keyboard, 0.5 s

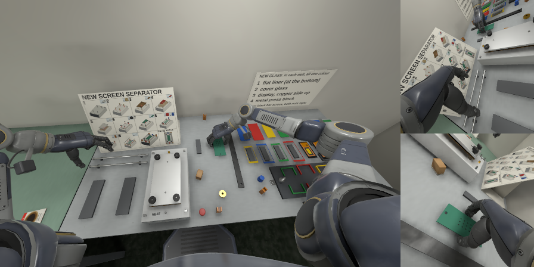R 100 606 408, 0 100 0, -100 0 -9, 62, tips 15 9 124, 23 87 125, 6 86 125, -10 40 66, -21 39 60. L -393 450 246, 0 100 0, -69 0 -72, 86, tips 15 4 125, 23 -97 126, 7 -97 125, -10 -40 66, -22 -39 60. Base. Head -6 52. Camera 623, 0 79 62, 100 0 0

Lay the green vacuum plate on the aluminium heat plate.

R> f2 x5 thumb 0 5 0 index 0 -5 0 middle 0 -5 0 little 0 1 0 L> x1
